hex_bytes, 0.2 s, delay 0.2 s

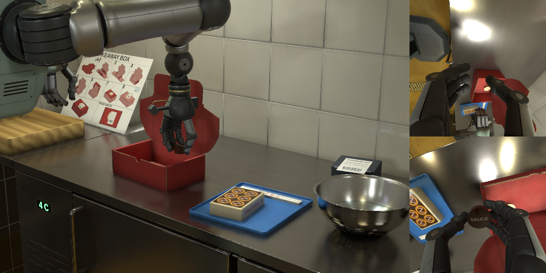R -65 501 1634, 1 100 0, -62 1 79, 37, tips 0 -26 145, 23 20 145, 0 29 147, -23 21 146. L -420 408 1825, 28 96 4, 57 -20 80, 29, tips 0 24 145, 23 -22 147, 0 -23 146, -23 -23 146. Base. Camera 632, 0 28 96, 100 0 0

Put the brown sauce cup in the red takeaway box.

8119B983380B809705D2E800800800800800800800800800800800800806801801800800800C40800800800800800800800800800800800800800800800
